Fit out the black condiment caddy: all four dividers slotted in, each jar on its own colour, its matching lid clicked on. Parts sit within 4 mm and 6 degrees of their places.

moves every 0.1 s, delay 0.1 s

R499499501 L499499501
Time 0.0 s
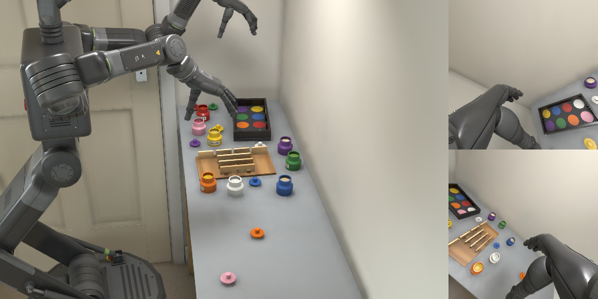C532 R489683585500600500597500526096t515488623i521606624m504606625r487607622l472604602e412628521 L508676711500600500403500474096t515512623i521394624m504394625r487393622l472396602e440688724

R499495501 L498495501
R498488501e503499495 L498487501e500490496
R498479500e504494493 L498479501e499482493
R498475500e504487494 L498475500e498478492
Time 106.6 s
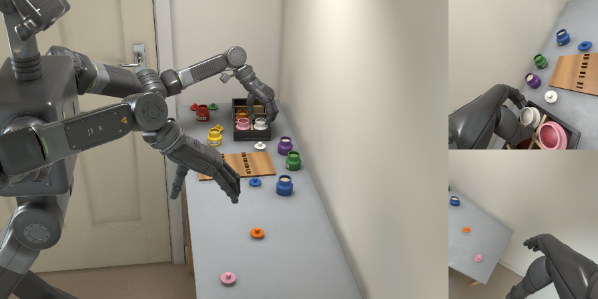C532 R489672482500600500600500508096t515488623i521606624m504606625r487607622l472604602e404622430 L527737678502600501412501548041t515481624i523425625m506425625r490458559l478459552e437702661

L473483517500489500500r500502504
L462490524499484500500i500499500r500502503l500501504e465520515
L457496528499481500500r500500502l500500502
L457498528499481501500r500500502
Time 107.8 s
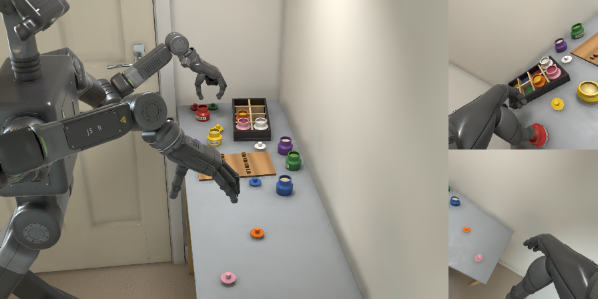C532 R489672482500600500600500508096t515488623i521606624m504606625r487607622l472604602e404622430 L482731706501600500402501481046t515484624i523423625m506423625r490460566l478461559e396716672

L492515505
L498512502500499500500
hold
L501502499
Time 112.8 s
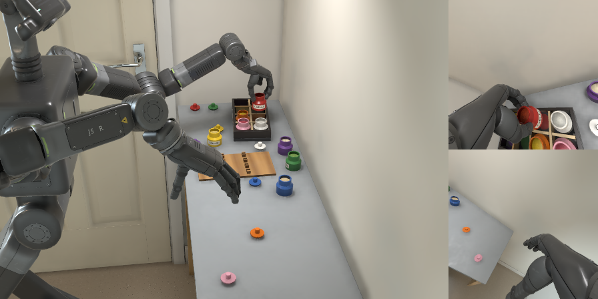C532 R489672482500600500600500508096t515488623i521606624m504606625r487607622l472604602e404622430 L528726692499600500414499448030t516477624i524432625m506431626r490458556l478458551e436704661

L499505501
Lt500482496m500511496r500499500
hold
hold
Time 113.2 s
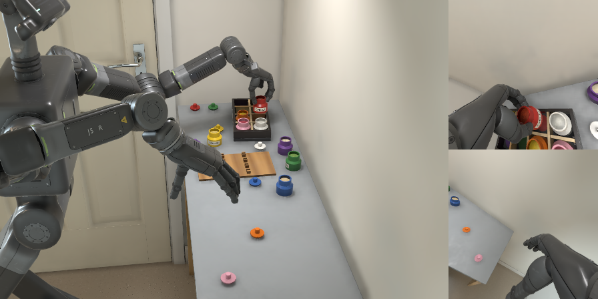C532 R489672482500600500600500508096t515488623i521606624m504606625r487607622l472604602e404622430 L528728692500600500415499448030t515477624i524432625m506431625r490458556l478458551e436705660

hold
hold
L498499500
hold
L498498500
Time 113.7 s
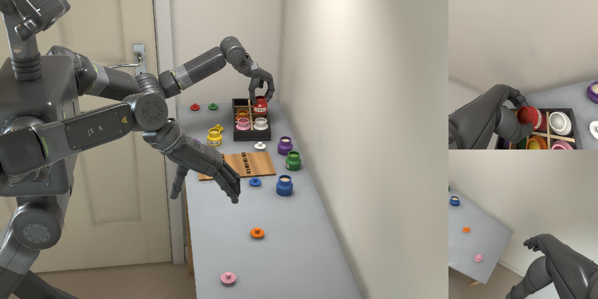C532 R489672482500600500600500508096t515488623i521606624m504606625r487607622l472604602e404622430 L528728692500600500415499448030t515477624i524432625m506431625r490458556l478458551e436705660

hold
hold
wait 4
L500508500502500501500
L500517500504500502500
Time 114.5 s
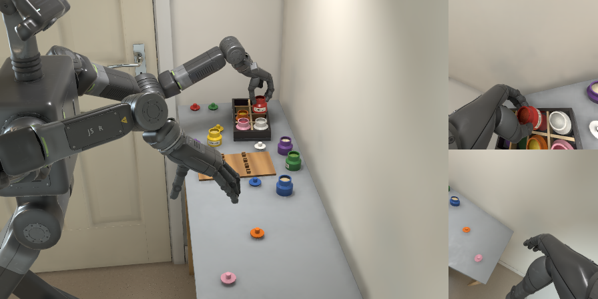C532 R489672482500600500600500508096t515488623i521606624m504606625r487607622l472604602e404622430 L528728692500600500415500448030t515477624i524432625m506431625r490458556l478458551e436705660

L500521499504500502500
L500519500
L499518500
L499516500
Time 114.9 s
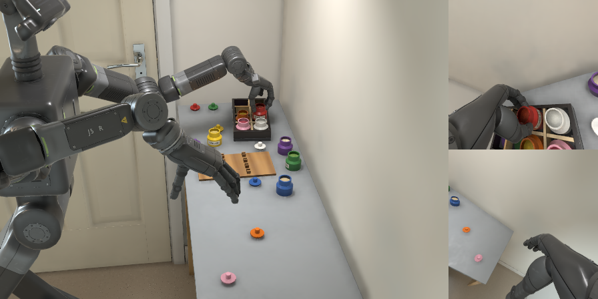C532 R489672482500600500600500508096t515488623i521606624m504606625r487607622l472604602e404622430 L528736693497600504415500448030t515477624i524432625m506431625r490457556l478458551e435707659

L499513500
L499510500
L499505500
hold
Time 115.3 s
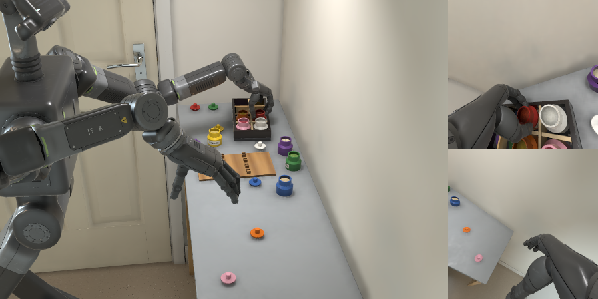C532 R489672482500600500600500508096t515488623i521606624m504606625r487607622l472604602e404622430 L528742693497600504415500448030t515477624i524432625m506431625r490457556l478458551e434709658

hold
Lt501491498i499504499m500506498
Lt501500500i500501500m500501500
Lt500501500i500499500m500499500
Lt500501500i500498500m500498500
Lt500501500i500498500m500498500
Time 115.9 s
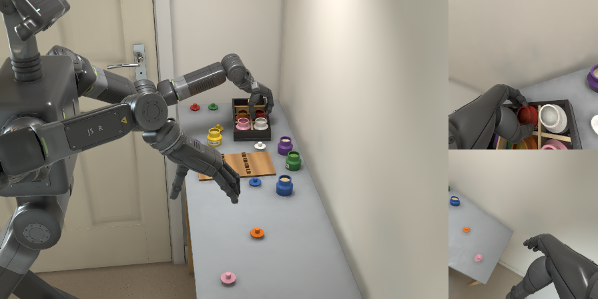C532 R489672482500600500600500508096t515488623i521606624m504606625r487607622l472604602e404622430 L527742693497600504415500448034t515479624i524431625m506430626r490457556l478458551e434710658

L500499500t500502500i500497500m500497500
Lt500503500i500497500m500497500
Lt500502500m500497500r500501502l500501502
Li500498500r500501504l500501503
Lr500503505l501502506
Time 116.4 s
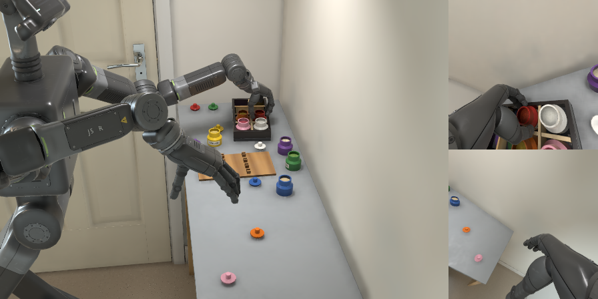C532 R489672482500600500600500508096t515488623i521606624m504606625r487607622l472604602e404622430 L528742693497600504415500448040t515482624i524427625m506426626r490458556l478458551e434710658

Lr500501506l500501504
Lt500499500l500500503
L499498500r500499503l500500502
Lr500500502
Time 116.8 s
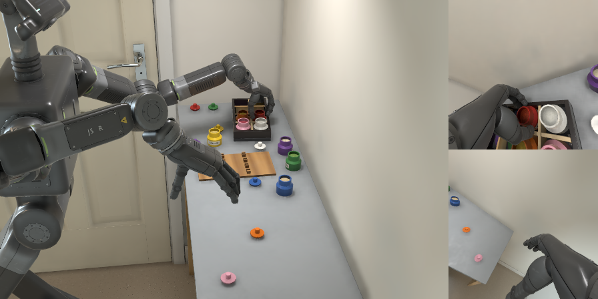C532 R489672482500600500600500508096t515488623i521606624m504606625r487607622l472604602e404622430 L528742693497600504415500448041t515482624i524426625m506425626r490460563l478460557e434710658

L499496501r500500502
L499494501l501500501
L500490500
L500486500l500501501
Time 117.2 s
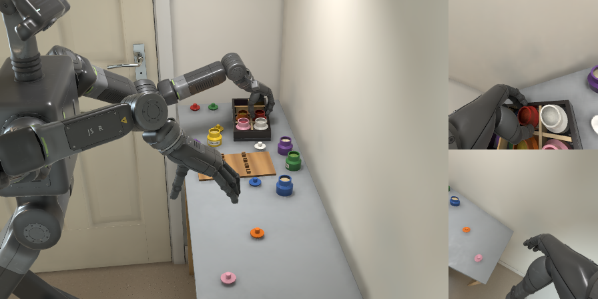C532 R489672482500600500600500508096t515488623i521606624m504606625r487607622l472604602e404622430 L527741693497600504415500448040t515481624i524426625m506425626r490460566l478460558e434709658

L501481495t500503500i500497501m500497500l500501501
L504478487
L510481473i500498500
L515486459499501500500
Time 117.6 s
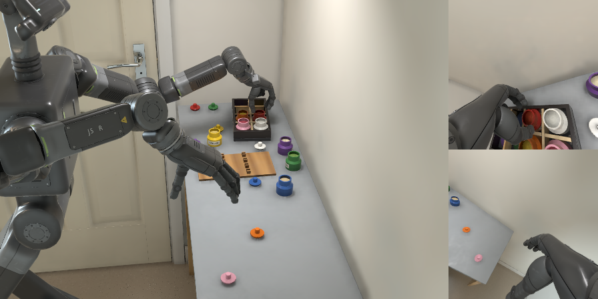C532 R489672482500600500600500508096t515488623i521606624m504606625r487607622l472604602e404622430 L528734690497600504415500448045t515483624i524423626m506423626r490460566l479461560e436708658

L518493450499501500500
L520496447499501499500
L520499447
L519500448499500499500
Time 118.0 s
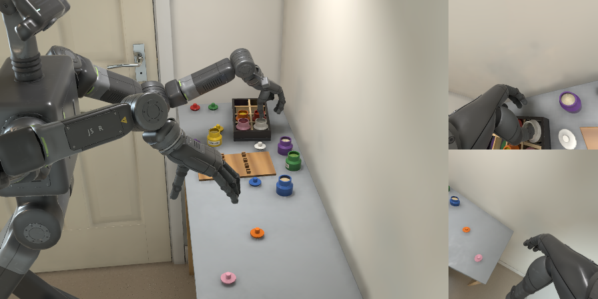C532 R489672482500600500600500508096t515488623i521606624m504606625r487607622l472604602e404622430 L536730672498600503414500448046t515484624i524423625m506422626r490460566l479461560e442708650

L519499448499500499500
L518499448499501499500
L519500449499501499500
L518503450
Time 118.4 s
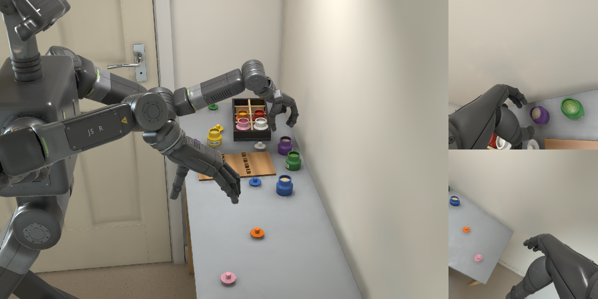C532 R489672482500600500600500508096t515488623i521606624m504606625r487607622l472604602e404622430 L544730650499600502414500449046t515484624i524423625m506422626r490460566l479461560e449707638

L516507457499500499500
L511512469
L505514484
L502513494
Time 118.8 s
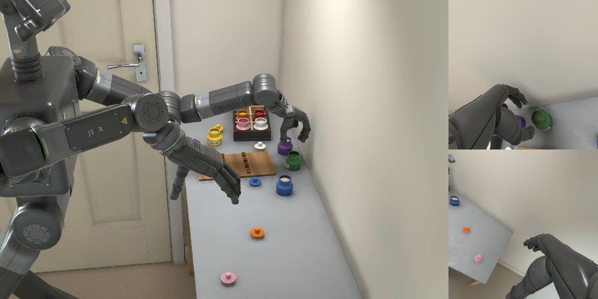C532 R489672482500600500600500508096t515488623i521606624m504606625r487607622l472604602e404622430 L551733632500600501414500449046t515484624i524423625m505423626r490460566l479461560e454705628

L501509499499501500500m501499500
L500504501
Lm502498499
hold
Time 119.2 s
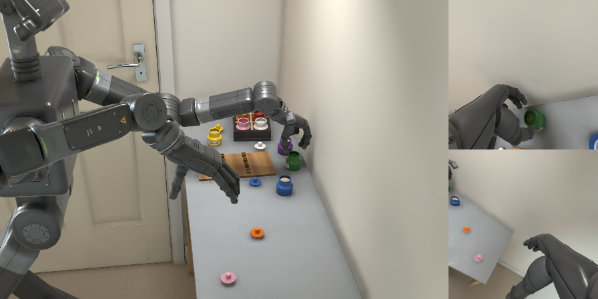C532 R489672482500600500600500509096t515488623i521606624m504606625r487607622l472604602e404622430 L552737630501600501414501449045t515484624i524423625m506424626r490460566l479461560e453706626

hold
Lm501496500
hold
Lm501496501
Lm501496501
Lm501496501
hold
L501501501
L502505502
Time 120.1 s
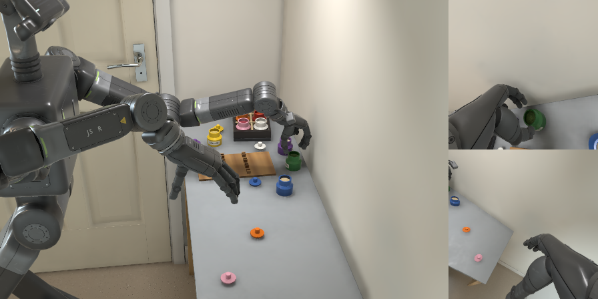C532 R489672482500600500600500508096t515488623i521606624m504606625r487607622l472604602e404622430 L552737630501600501414501449046t515484624i524423625m506423626r490460566l479461560e453706626

L503511503500502502500m501497499
L503516503
L503517503t500497500i500503500m501501500
L503516503t500495500i500505500m500504500
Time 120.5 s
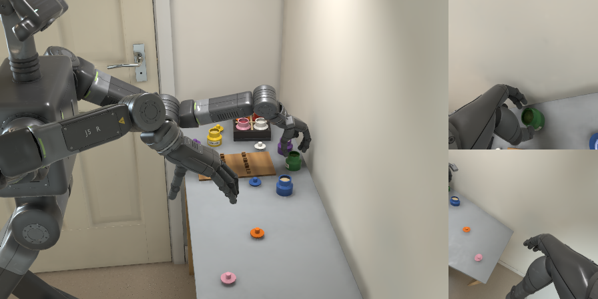C532 R488672482500600500600500508096t515488623i521606624m504606625r487607622l472604602e404622430 L552741630501600501414501449045t515484624i524423625m506425625r490460566l479461560e453706626

L502513502t500495500m500504500
Lt500495500i500505500m500505500
L500503501499501501500t500501500i500505500m500499500
Lt500501500i500505500
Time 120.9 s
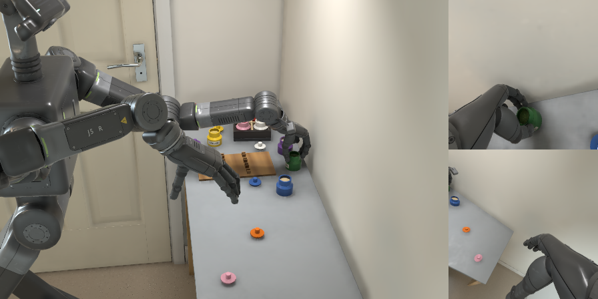C532 R489672482500600500600500509096t515488623i521606624m504606625r487607622l472604602e404622430 L552745630500600501414501450035t515480625i524429625m506431625r490460566l479461560e453707626

Li500505500
L500500502i500505500
Lt500496500i499501500m501500500
Lt501488498i499503499m501504499r500500498l500500498
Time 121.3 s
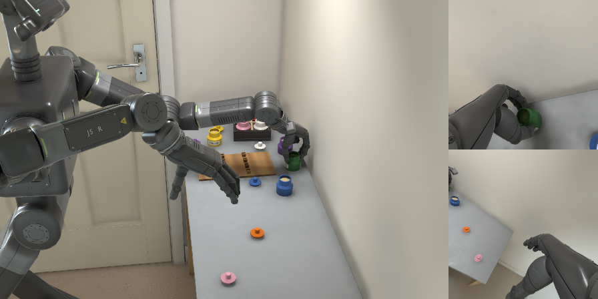C532 R489672482500600500600500508096t515488623i521606624m504606625r487607622l472604602e404622430 L552745630500600500413500450034t515481625i524434626m506431625r490460566l479461560e453707626

Lt501481496i499506498m500506498r500500497l501500497
L500499502t501480495i499508497m500507497r500500497
L500497502t501480495i499510497m500509497r500500497l501499497
L500493502r500500497
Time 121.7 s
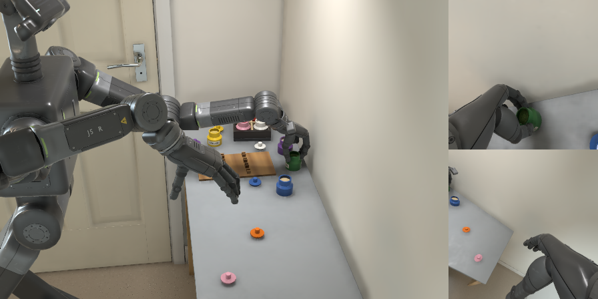C532 R489672482500600500600500508096t515488623i521606624m504606625r487607622l472604602e404622430 L552745630500600500413500450030t515478624i524434625m506432625r490460563l479461557e453707626

L500486502r500500497l500500498
L500479502r500500497l500500498
L499469502
L498461504r500499497l500499498
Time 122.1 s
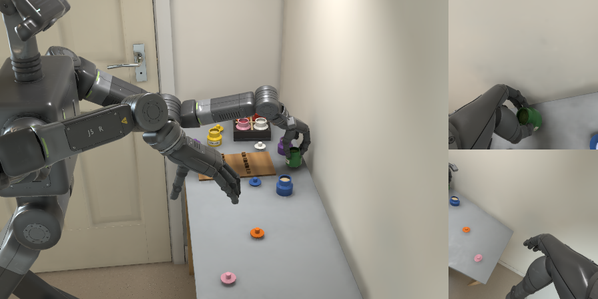C532 R489672482500600500600500508096t515488623i521606624m504606625r487607622l472604602e404622430 L552740630499600500413500450030t515478624i524435625m506432625r490460559l479460554e454706626

L494457514
L487460526
L480472540r500499499l500499499
L475486549
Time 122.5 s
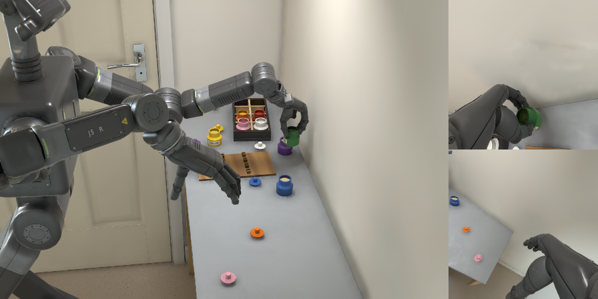C532 R489672482500600500600500508096t515488623i521606624m504606625r487607622l472604602e404622430 L549724637500600500413500450030t515478624i524435625m506432625r490459557l478459552e454703630

L472496554500499501500
L472499554r499499499
L473499553500499500500
L473499552
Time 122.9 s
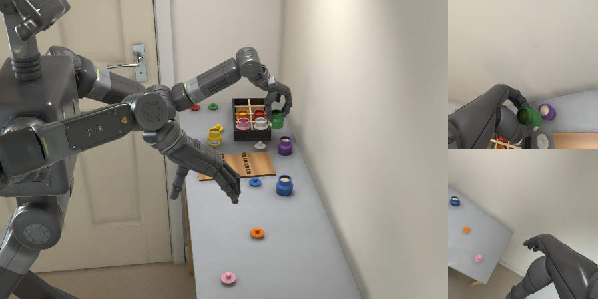C532 R489672482500600500600500508096t515488623i521606624m504606625r487607622l472604602e404622430 L538722659499600500414499450030t515478624i524435625m506432625r490458556l478459551e447707642

L473499553
L473499553
L473499553e478498530
L473499552500499500500
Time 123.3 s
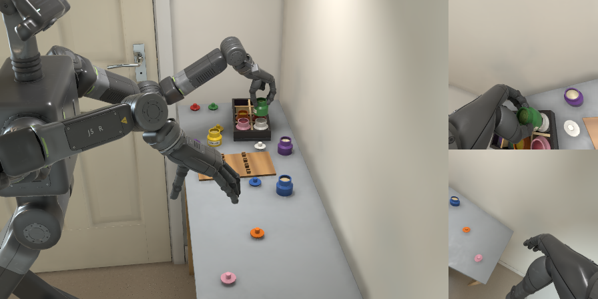C532 R489672482500600500600500508096t515488623i521606624m504606625r487607622l472604602e404622430 L527722680499600500414500449030t515478624i524435625m506432625r490458556l478459551e438709654

L473500552
L474502550
L479505541
L485509529
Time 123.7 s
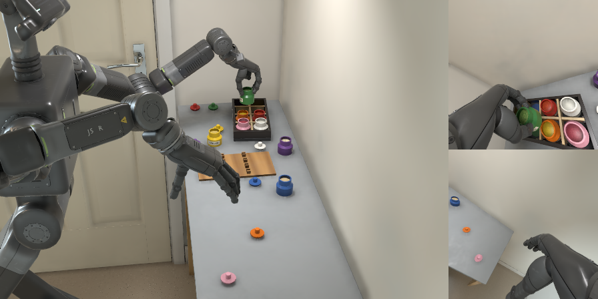C532 R489672482500600500600500508096t515488623i521606624m504606625r487607622l472604602e404622430 L516723701499600500414499449030t515478624i524435625m506432625r490458556l478459551e429707665

L492511515
L497510505
L499506500
hold
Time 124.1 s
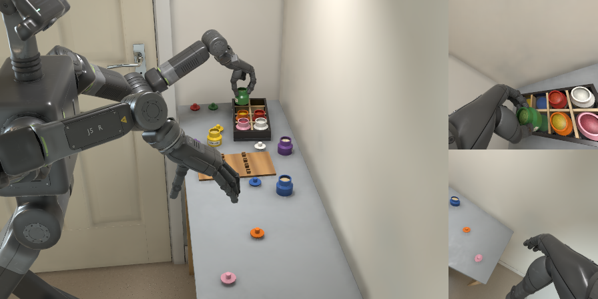C532 R489672483500600500600500508096t515488623i521606624m504606625r487607622l472604602e404622430 L513728707499600500414499449030t515478624i524435625m506432625r490458556l478459551e426708667

hold
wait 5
L500508498501500500500
L501516497503500500500
L501521497503500501500
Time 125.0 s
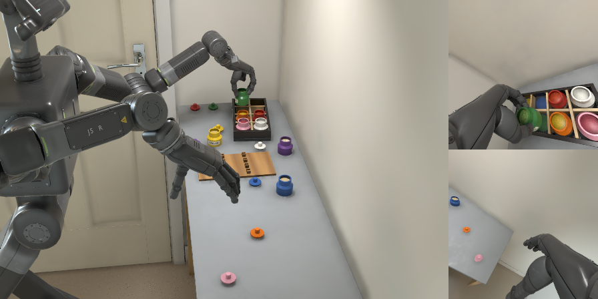C532 R489672482500600500600500508096t515488623i521606624m504606625r487607622l472604602e404622430 L513729707499600501414500448030t515478624i524435625m506432625r490458556l478459551e425708667

L500518499
L500517499
L500516500
L500513500
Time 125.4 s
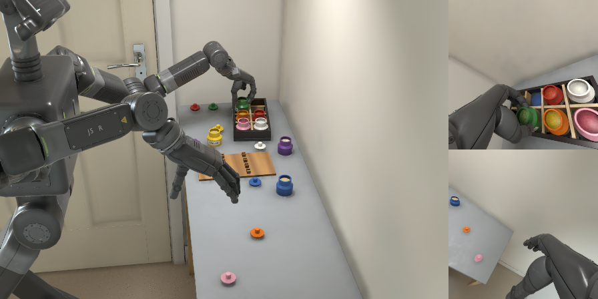C532 R489672482500600500600500508096t515488623i521606624m504606625r487607622l472604602e404622430 L513737706498600503414500448030t515478624i524435625m506432625r490458556l478459551e424711665

L499510500
L499505499t502481496i498508498
hold
hold
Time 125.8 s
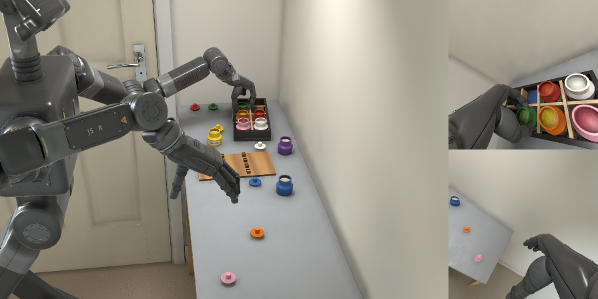C532 R489672482500600500600500508096t515488623i521606624m504606625r487607622l472604602e404622430 L513742706498600503414500448030t515478624i524435625m506432625r490458556l478459551e423713664

hold
hold
L500499500
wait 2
Lt500490498i500505499m500505498
Lt499500500i500501500m500501500
Lt500501500i500499500m500499500
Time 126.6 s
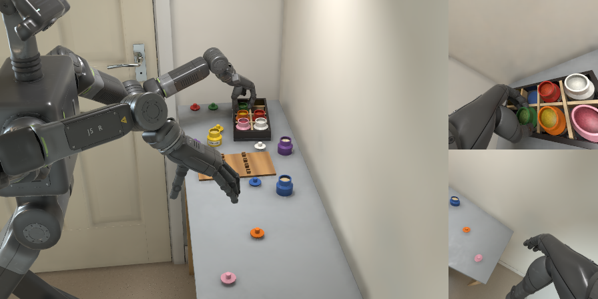C532 R489672482500600500600500508096t515488623i521606624m504606625r487607622l472604602e404622430 L513742706499600503414500448030t516478624i524434625m506432625r490458556l478459551e423713664

Lt500501500i499498500m500498500
Lt500501500i500497500m500498500
Lt500502500i500497500m500497500
Lt500504500i500497500m500497500
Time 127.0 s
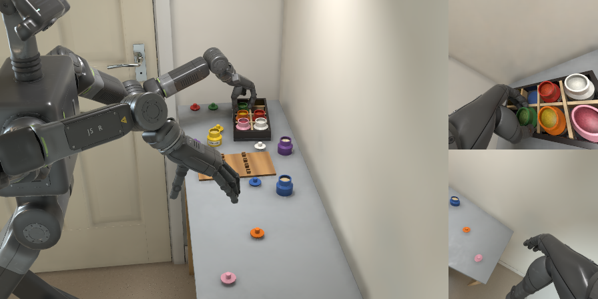C532 R489672482500600500600500508096t515488623i521606624m504606625r487607622l472604602e404622430 L513742706499600503414500448035t516481625i524432625m506429625r490458556l478459551e423713664

Lt500501500i500495500m500497500r500502502l500501502
Lr500502506l500501503
Lt500498500l501503504
Li500499500m500499500l501501505
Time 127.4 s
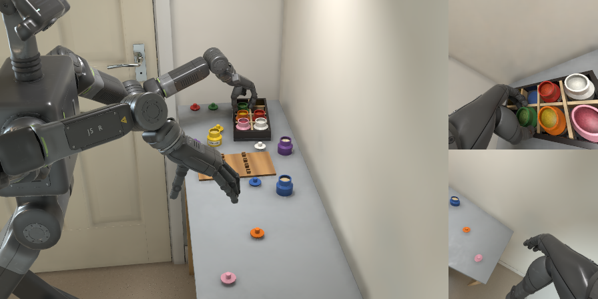C532 R489672482500600500600500508096t515488623i521606624m504606625r487607622l472604602e404622430 L513742706498600503414500448041t515483625i524427625m506426625r490459559l478459553e423713664

Lr500500502
L500498499r500500502l500499503
Lr500500502l500500502
L500496499r500500502
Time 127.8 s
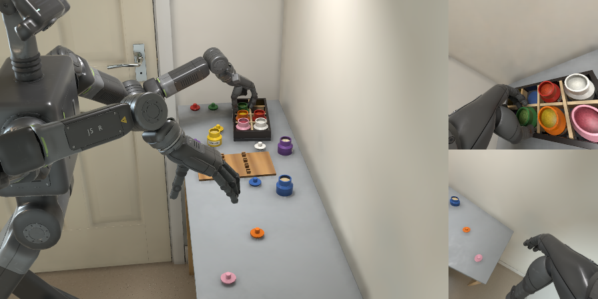C532 R489672482500600500600500508096t515488623i521606624m504606625r487607622l472604602e404622430 L513742706498600503414500448041t516481625i524426625m506425625r490460563l478460558e423713664

L500494500r500500502
L500490500
L499487500
L501482495t499502500i500497500m500498500
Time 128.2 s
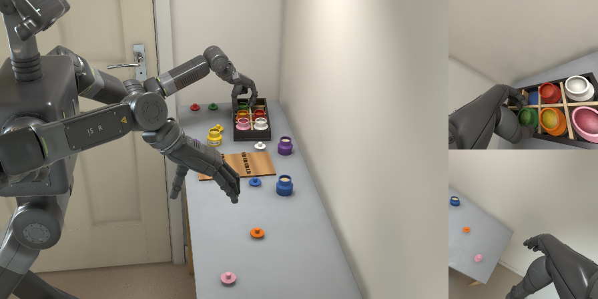C532 R489672482500600500600500508096t515488623i521606624m504606625r487607622l472604602e404622430 L514740706499600503414500448041t516481625i524426625m506425625r490460565l478461559e423712665

L503478487
L507479473m500498500
L510486458t500501500
L513492448499500500500
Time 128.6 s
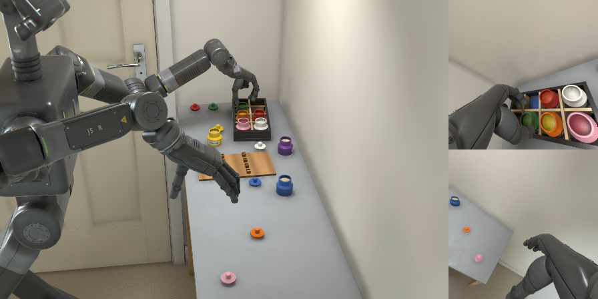C532 R489672483500600500600500508096t515488623i521606624m504606625r487607622l472604602e404622430 L515732701499600503414501448045t515483625i524423625m506423625r490460566l478461559e425711664

L514497445
L514499445
L513499445
L513499446
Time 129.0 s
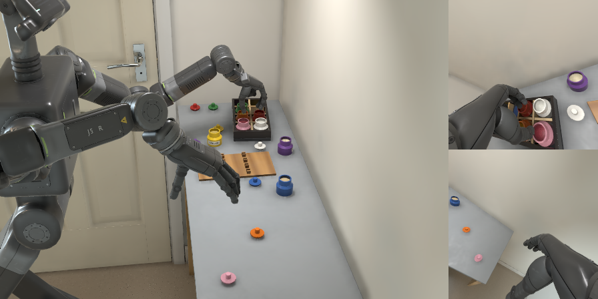C532 R489672482500600500600500508096t515488623i521606624m504606625r487607622l472604602e404622430 L521730679499600503414500448045t515483625i524423625m506423625r490460566l478461559e430715656

L514499446499501499500
L514500446
L513499446
L513499446
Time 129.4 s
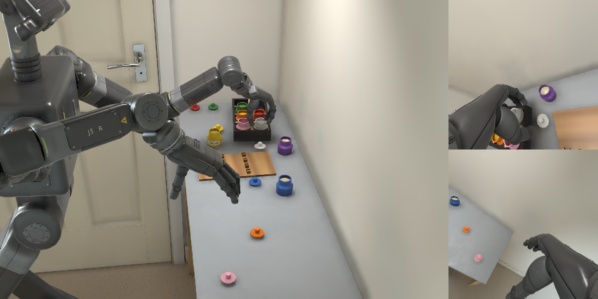C532 R489672482500600500600500508096t515488623i521606624m504606625r487607622l472604602e404622430 L527730657500600502414501449045t515483625i524423625m506423625r490460566l478461559e436718646

L513499447499500500500
L513500447e515496473
L514499447e516490482
L513499447e517485490
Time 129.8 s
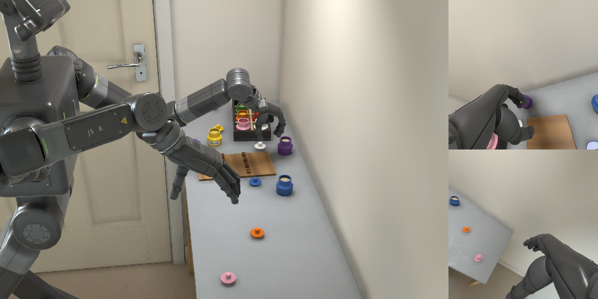C532 R489672482500600500600500508096t515488623i521606624m504606625r487607622l472604602e404622430 L533730634500600501414500449045t515483625i524423625m506423625r490460566l478461559e442717634

L513499447499500500500e518481492
L512501449e516485482
L513503449e514489471
L510508456499501499500e510494470
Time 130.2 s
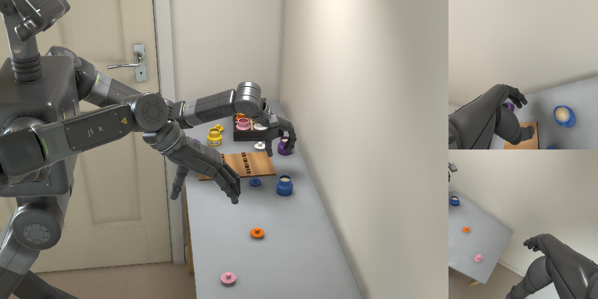C532 R489672482500600500600500508096t515488623i521606624m504606625r487607622l472604602e404622430 L539730612499600501414500449045t515483625i524423625m506423625r490460566l478461559e450710628

L508512468
L504514483
L501513494
L499508500
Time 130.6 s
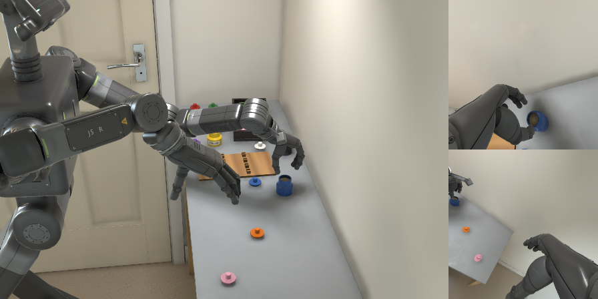C532 R489672482500600500600500508096t515488623i521606624m504606625r487607622l472604602e404622430 L543735597500600500414500450045t515483625i524423625m506423625r490460566l478461559e453709618

hold
L499500501
hold
hold
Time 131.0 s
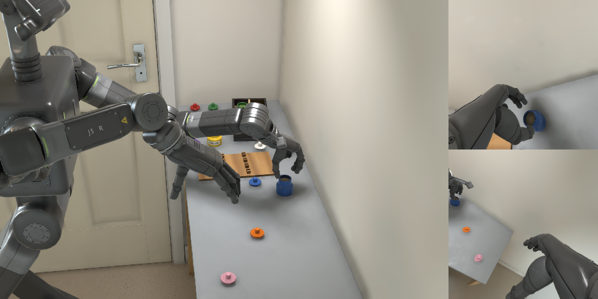C532 R489672482500600500600500509096t515488623i521606624m504606625r487607622l472604602e404622430 L543737597500600500414500450045t515483625i524423625m506423625r490460566l478461559e452710618

hold
hold
L498499503
hold
hold
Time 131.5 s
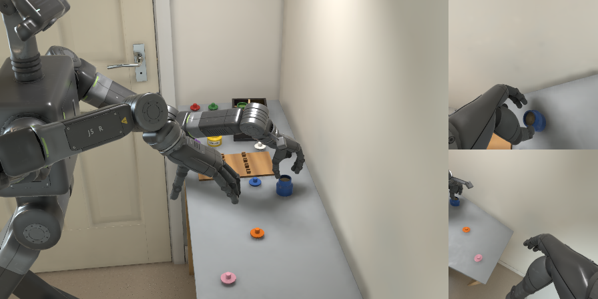C532 R489672482500600500600500508096t515488623i521606624m504606625r487607622l472604602e404622430 L543737597500600500414500450045t515483625i524423625m506423625r490460566l478461559e452710618

hold
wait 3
L499504501
L499510501
L498514501
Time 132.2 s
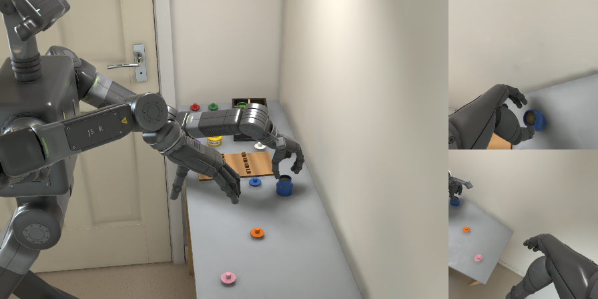C532 R489672482500600500600500508096t515488623i521606624m504606625r487607622l472604602e404622430 L543739598500600500414500450045t515483625i524423625m506423625r490460566l478461559e452710618

L499514501499500500500t500496500i500503500m500503500
L499512501t500494500i500505500m500505500
L499509501i500505500
Lt500495500i500505500m500505500
